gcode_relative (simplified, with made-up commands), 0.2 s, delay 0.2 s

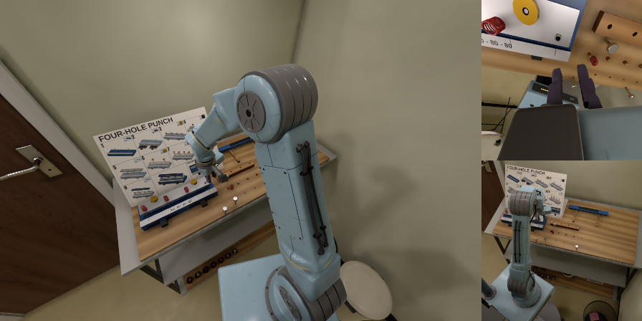R 458 202 117, 0 0 -100, 71 -71 0, 22. Head -12 45. Camera 20 168 642, 69 -14 -71, -20 -98 0

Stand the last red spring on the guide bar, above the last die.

G91 G1 X0.7 Y-27.6 Z-14.3 A0.1 B0.0 C6.8 S22.1
